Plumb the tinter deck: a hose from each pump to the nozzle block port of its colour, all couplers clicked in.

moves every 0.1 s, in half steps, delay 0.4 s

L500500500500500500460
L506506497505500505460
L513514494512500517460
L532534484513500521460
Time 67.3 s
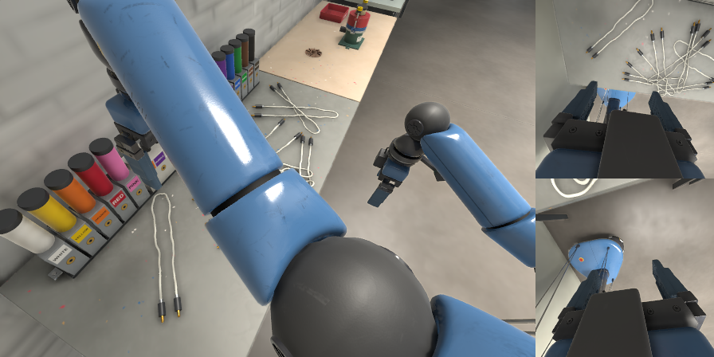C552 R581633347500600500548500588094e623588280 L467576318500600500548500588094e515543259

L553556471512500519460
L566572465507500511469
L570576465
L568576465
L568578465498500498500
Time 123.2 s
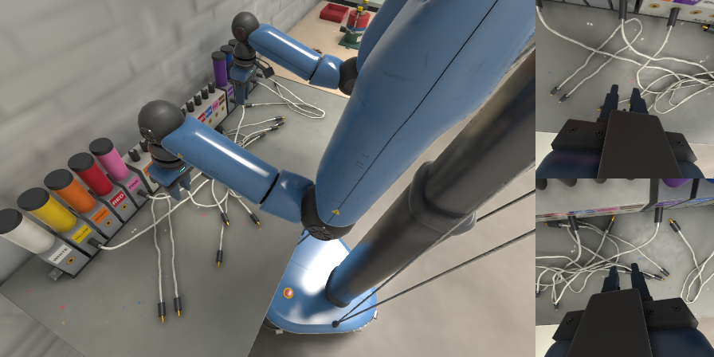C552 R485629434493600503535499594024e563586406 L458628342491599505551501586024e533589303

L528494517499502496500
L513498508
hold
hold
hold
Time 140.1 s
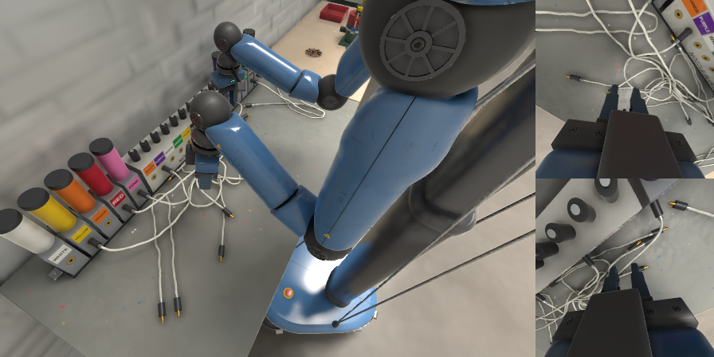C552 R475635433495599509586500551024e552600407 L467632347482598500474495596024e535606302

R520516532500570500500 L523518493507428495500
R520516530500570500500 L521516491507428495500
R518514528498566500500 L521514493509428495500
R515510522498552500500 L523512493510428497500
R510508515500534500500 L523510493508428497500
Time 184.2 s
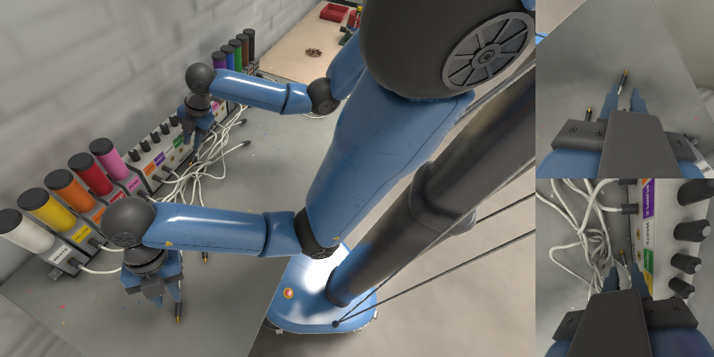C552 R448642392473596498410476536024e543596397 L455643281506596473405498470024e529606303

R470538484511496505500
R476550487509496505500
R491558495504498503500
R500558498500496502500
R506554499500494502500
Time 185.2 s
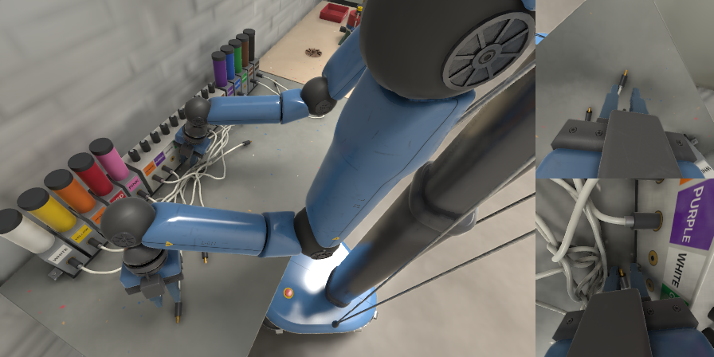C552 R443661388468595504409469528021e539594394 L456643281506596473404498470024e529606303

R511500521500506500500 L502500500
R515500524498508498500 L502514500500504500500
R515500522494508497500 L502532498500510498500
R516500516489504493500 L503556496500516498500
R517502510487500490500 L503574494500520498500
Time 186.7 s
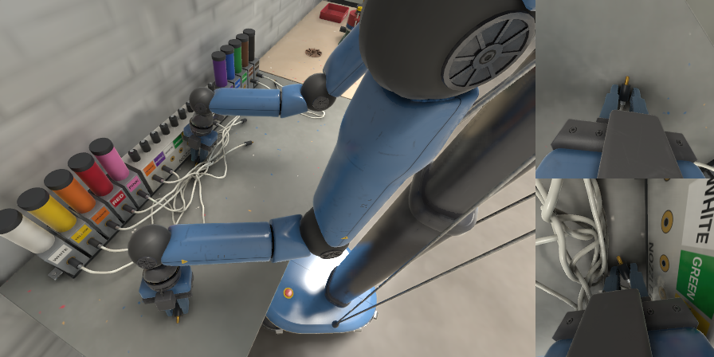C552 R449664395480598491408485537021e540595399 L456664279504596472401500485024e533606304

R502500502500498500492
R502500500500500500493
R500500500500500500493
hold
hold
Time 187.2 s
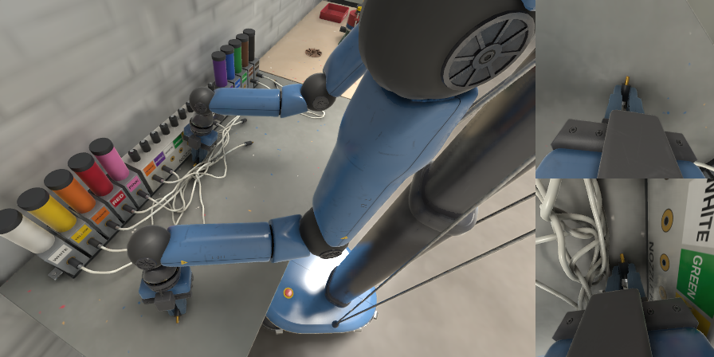C552 R449664395480598491408485536015e540595399 L456664279504596473401500485014e533606304

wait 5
L502500500
hold
hold
hold
R504482501500504498500 L500484502500502500500
R504462501499512496500 L497462506502504500500
R507436505497526492500 L492436515506510501500
R511420511495544491500 L485416524508516501500
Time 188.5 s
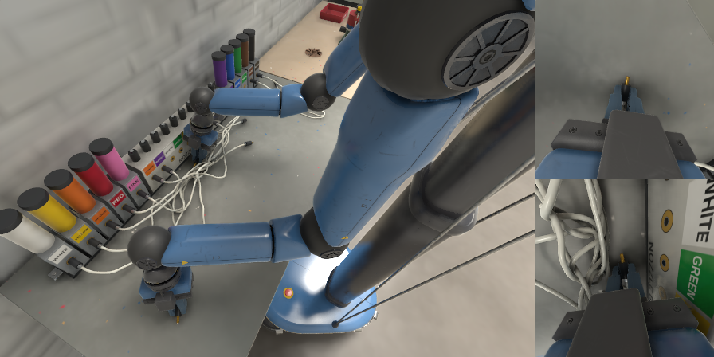C552 R449664395480598490408485536014e540595399 L456664279504596473401500485014e533606304

R515432520493560491500 L475420539506534499500
R516456528493570491500 L463438557504552499500
R514472530493574493500 L456462568502562500500
R514480532494576497500 L453480572500568500500
R517486538496576499500 L453490572498570500500
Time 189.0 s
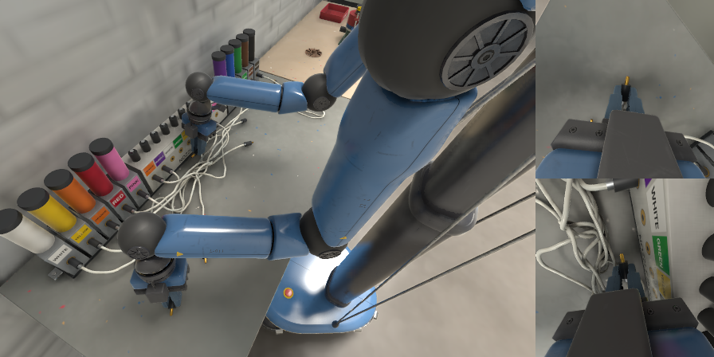C552 R452648397484598493424492565014e541595399 L452647285500597477400500501014e531606303

R522488544496576499500 L453490572498570502500
R527490553496576499500 L455488574500570502500
R532492564498574498500 L459490576500570502500
R544494575500566498500 L470492580498568502500
R553496582500556500500 L481492587498568502500
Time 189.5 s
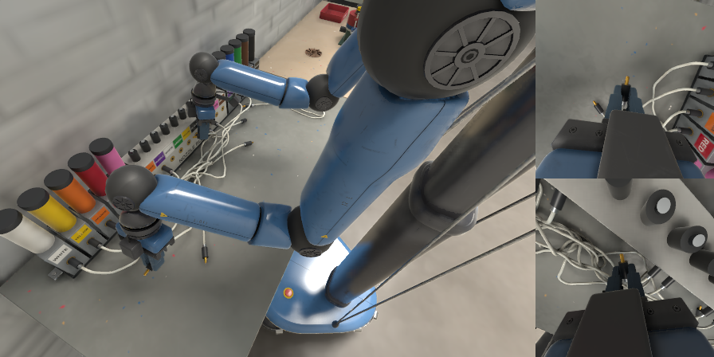C552 R455643406484599498479498598014e544597402 L441641302488597480417501555014e524606305

R559504583500538500500 L493494592500568502500
R554516574502520500500 L504494594500566502500
R528538549502508500500 L510496595500564502500
R501554522 L512498597502560502500
R489540507 L518502598502554502500
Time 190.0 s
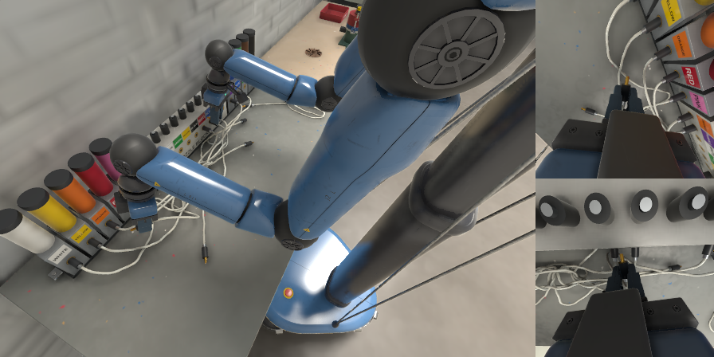C552 R467641426485599506539501592014e553601406 L432639325476597491469501595014e519605308

R492518503 L524504598502546502500
R498506500 L535504598502534500500
L542506595502524500500
L540518594500520500500
L529534585500516500500
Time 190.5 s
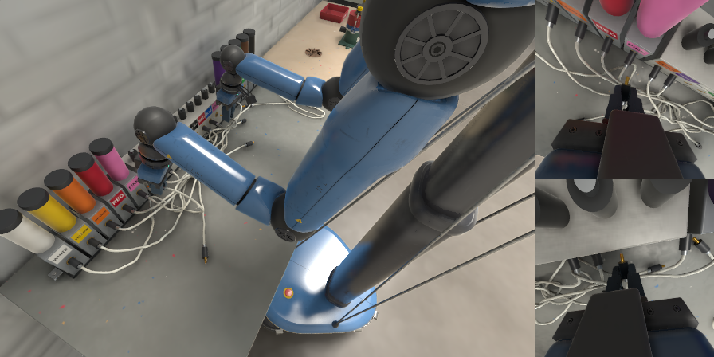C552 R471650435486599507544500590014e555601407 L436638352473596506525501597014e518605312

L507548556502508500500
L487554526
L485538508
L492516501
L498504498500500500500
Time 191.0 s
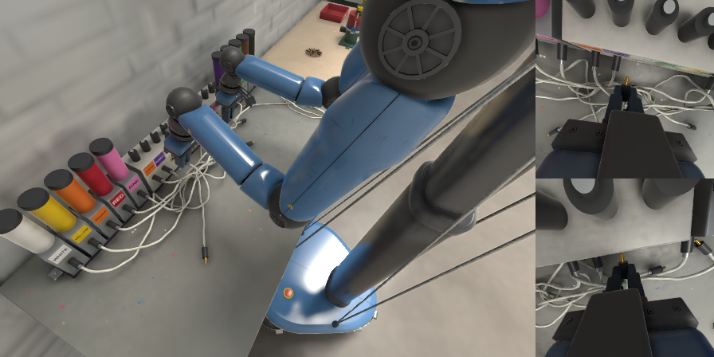C552 R471651435485599507544500590014e555601407 L445644377475596511545501589014e517604318

hold
L500500500
hold
hold
hold
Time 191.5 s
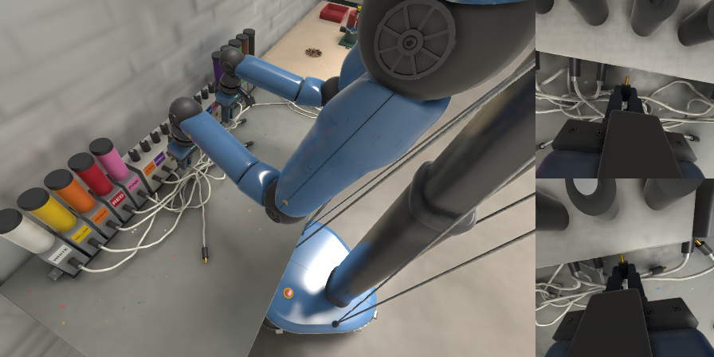C552 R471651435485599507544500590014e555601407 L442651379476596512545500589014e516604319

R500500500
L498500500
L490498503
L483498506500502500500
L483500508
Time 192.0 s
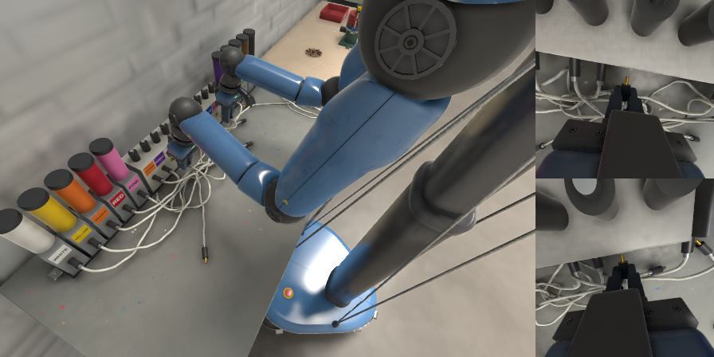C552 R471651435485599507544500590014e555601407 L442651379476596512545500589014e516604319

L485500508
L489500505
L490500503
L492500503
L492500503
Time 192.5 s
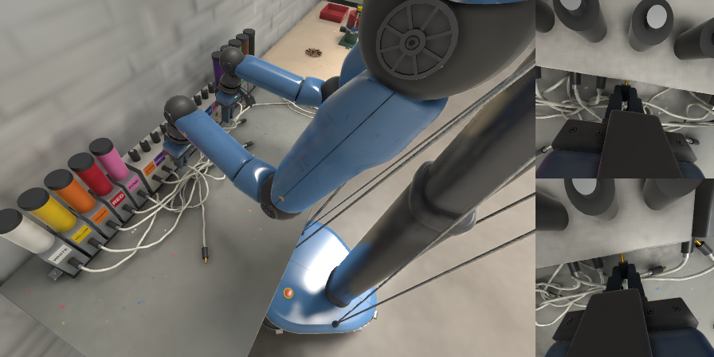C552 R471651435485599507544500590014e555601407 L439651381476596512546500589014e513602321

hold
hold
R489502505500502502500
R481502510502502504500
R481502510
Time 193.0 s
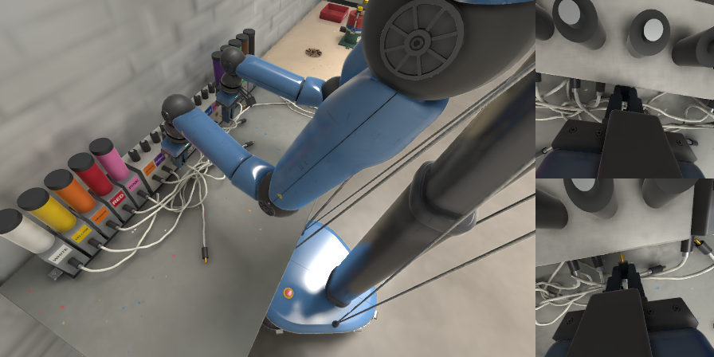C552 R471651435485599507544500590014e555601407 L438651381477596512546500589014e512602322

R483502506
R485500506
R487500506
hold
hold
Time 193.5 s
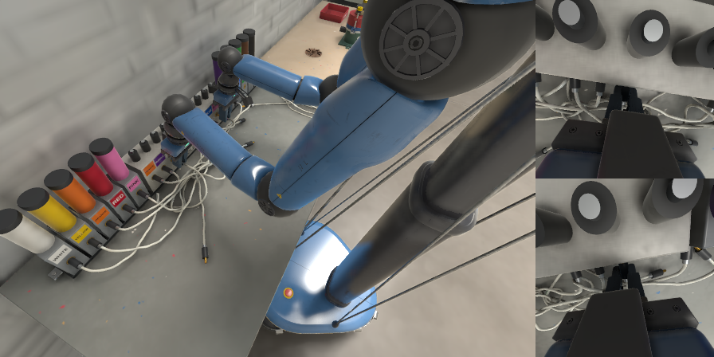C552 R467651437484598508545500589014e553600408 L438651381477596512546500589014e512602322

hold
R485502508500500502500 L485500508
R473502513501500504500 L473500513502500504500
R454504522503500508500 L453502524505500507500
R436504532507500511500 L438502532505498511500
R439504530505500511500 L436504532506498513500
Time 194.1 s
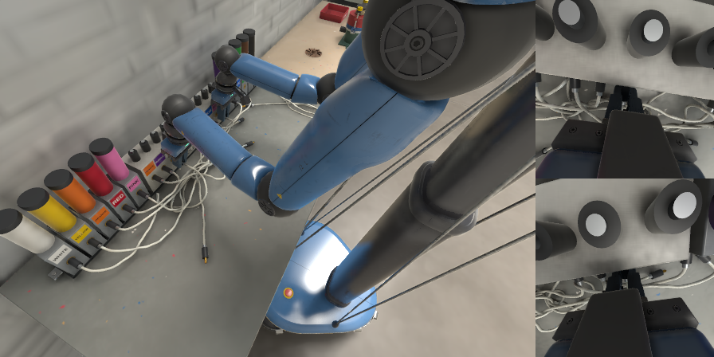C552 R466651437484598508545500589014e551599409 L438651381477596512546500589014e511602322

R445504527 L445502527507500511500
R470502516503502508500 L470502514505500505500
R494502503500502502500 L496500501502500502500
R506502497 L507500495500500500500
R509500495 L511500495
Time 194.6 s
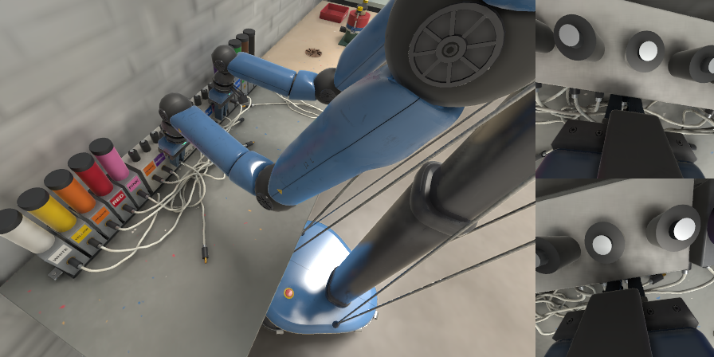C552 R464651438484598508545500589014e546597411 L436651382475596512545500589014e508600325

R507500495502500500500 L509500495
hold
hold
R507502495498500500510 L507500495500500498510
hold
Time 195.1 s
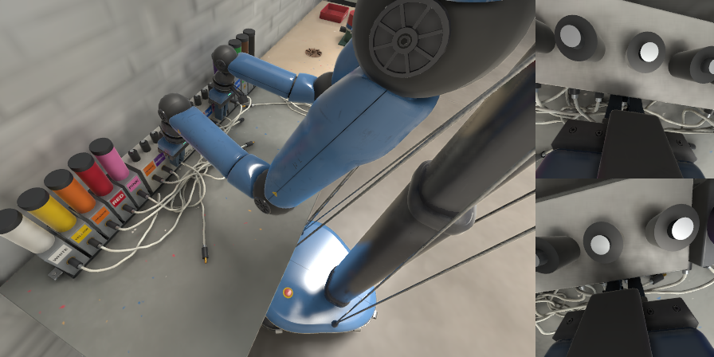C552 R464651438483598508545500589014e550599409 L436651382476596513545500589014e511602322

R509500495500500498500
hold
hold
L502498500
R500494500 L500492500
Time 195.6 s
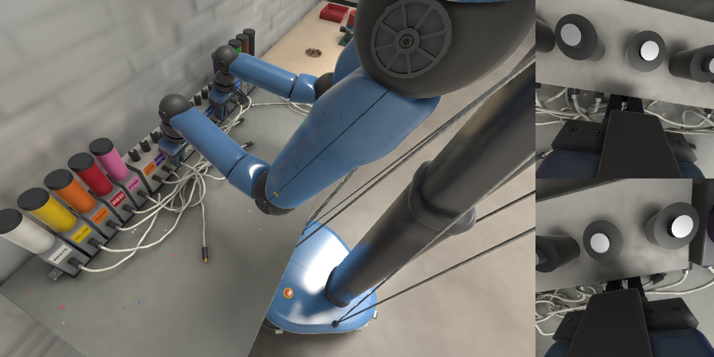C552 R465651438483598508545501589020e551600409 L436651382476596513545500589015e511602322

R502480500 L504480499
R512466498498512500500 L512464484500492500500
R528456498496532502500 L525450461500474500500
R540462499497550504500 L533452439500456500500
R544480500495562507500 L533466425500444500500
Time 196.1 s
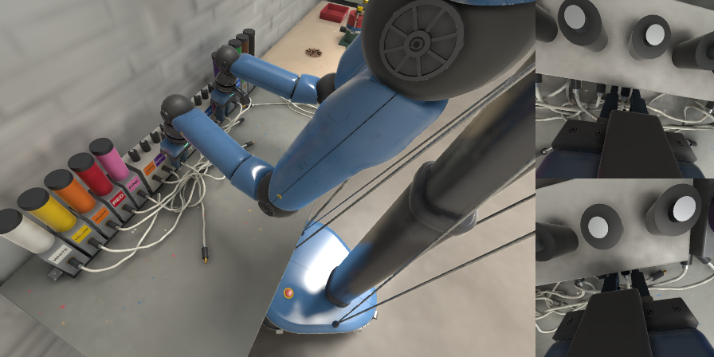C552 R466650437484598508545500589024e552600409 L438650381476596513545499589024e512602322

R545494504495568507500 L532482419500438500500
R541498507495570507500 L532490419500434498500
R541500507497570508500 L530494420500434498500
R541500507499570508500 L530498418498434500500
R543502505499570508500 L532500417498434500500
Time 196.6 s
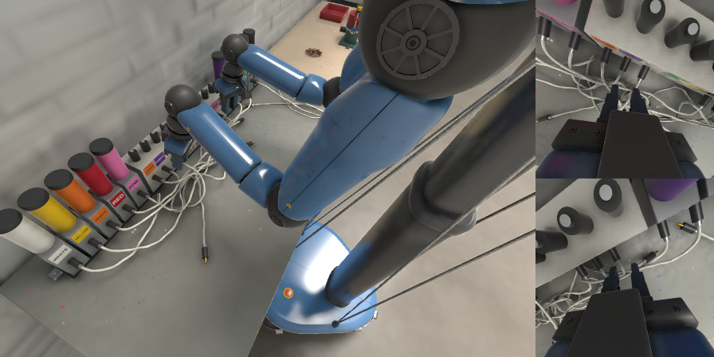C552 R475642438484598511577506563024e559603407 L445639367473596504511499599024e520605314

R543506503501570510500 L532500417500436500500
R539510503503568510500 L532502417502436500500
R533514504503566508500 L532506419500434500500
R529514504501558506500 L530510420500434500500
R523508503502542504500 L528514422500436500500
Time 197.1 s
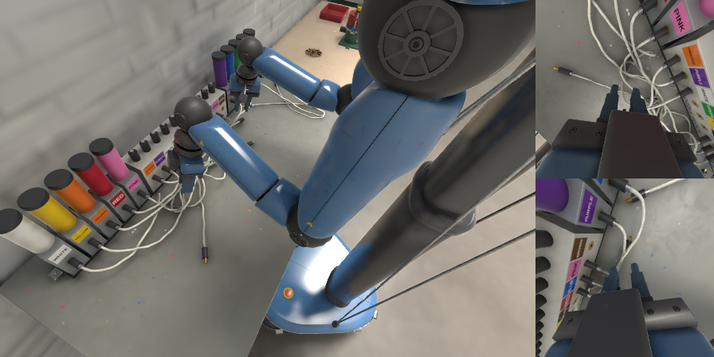C552 R486642439486597520599514501024e569605403 L454638344476596488450499587024e530606306

R514504502502526502500 L530516422500436500500
R508500501500512502500 L529516424500438500500
R504500499500504500500 L524512436500448500500
R500500500 L518508453500462500500
R498500500500500500500 L510504470498476500500
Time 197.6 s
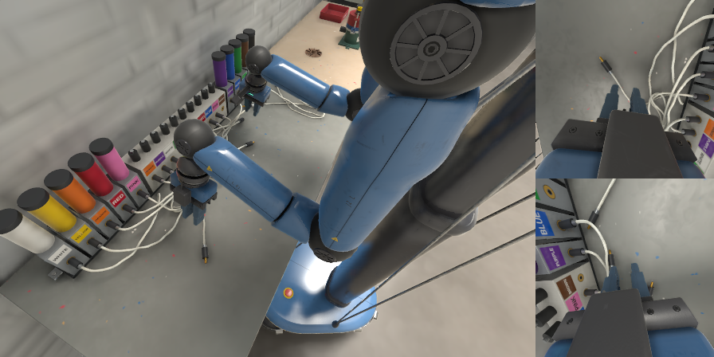C552 R494645440493596528586520453024e574606401 L462641322488597477409498541024e539606301

L506500485498488500500
hold
hold
L500500500
hold
